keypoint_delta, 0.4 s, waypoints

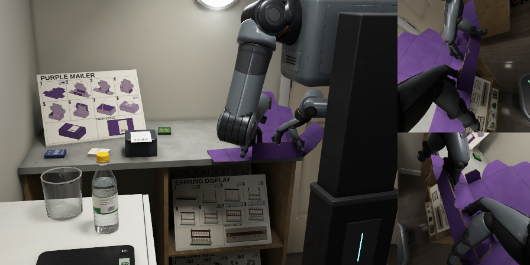R 361 580 1501, 13 99 -9, -77 15 62, 96, tips 16 -18 118, 29 103 125, 6 107 124, -18 107 121. L 205 571 1445, -14 99 -9, -55 -15 -82, 66, tips 17 12 122, 28 -97 125, 6 -44 75, -13 -40 67. Base. Camera 1457, 1 33 95, 100 -2 0

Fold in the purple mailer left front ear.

R499512501508492491509505488t500500500i500503499m500497502r500500500 L474476500511509519508496512t500500500i500503502m500500500r500500500 B500500500
